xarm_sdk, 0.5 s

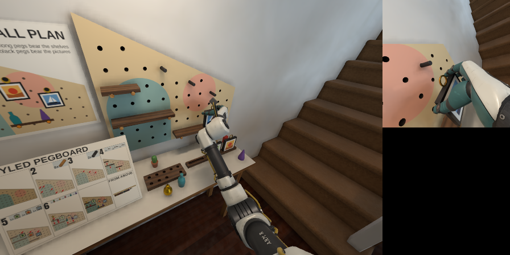R 660 -494 317, 95 -6 -32, 0 -98 17, 84, tips 14 -2 125, 21 87 127, 4 108 125, -13 106 122, -28 95 107. Base. Head -30 27. Camera 133 -50 645, 71 -44 -55, -49 -87 6
arm.set_servo_cartesian([659.9, -494.4, 317.2, 151.3, -68.9, 26.8])
arm.set_gripper_position(748)
arm.move_thumb(14.4, -2.0, 125.3)
arm.move_index(20.9, 87.3, 127.5)
arm.move_middle(3.6, 107.6, 124.5)
arm.move_ring(-12.5, 105.6, 121.8)
arm.move_little(-28.2, 95.4, 106.9)
base.move(0.0, 0.0, 0.0)
head.move(-29.7, 27.1)

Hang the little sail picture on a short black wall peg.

arm.set_servo_cartesian([681.8, -535.6, 362.8, 154.8, -68.0, 24.2])
arm.set_gripper_position(635)
arm.move_thumb(13.5, 12.7, 127.2)
arm.move_index(20.5, 91.0, 126.8)
arm.move_middle(5.6, 93.4, 125.5)
arm.move_ring(-11.5, 99.3, 123.9)
arm.move_little(-28.1, 95.5, 107.2)
base.move(0.1, -0.2, 0.0)
head.move(-29.6, 27.1)
